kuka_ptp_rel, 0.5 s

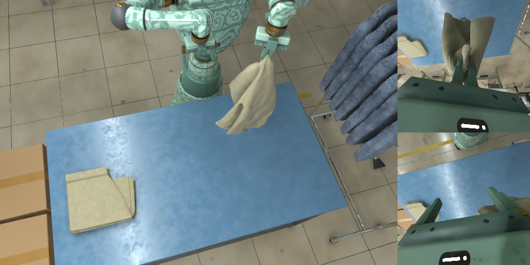R joints 122 42 -95 113 -104 117 -148, 377 -167 478, 0 0 -100, 0 100 0, 110. L joints 122 6 -85 53 145 -122 67, 543 29 608, 25 -13 -96, 44 90 0, 6. Torso joints 447. Base. Camera 1141 -436 1497, -39 16 -91, 27 96 6

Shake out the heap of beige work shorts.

R: PTP_REL {A1 0.20, A2 0.19, A3 0.37, A4 0.85, A5 0.16, A6 0.08, A7 0.71}
L: PTP_REL {A1 -9.93, A2 3.81, A3 -4.15, A4 12.62, A5 -4.22, A6 5.84, A7 4.11}
L: GRIP(5.0)
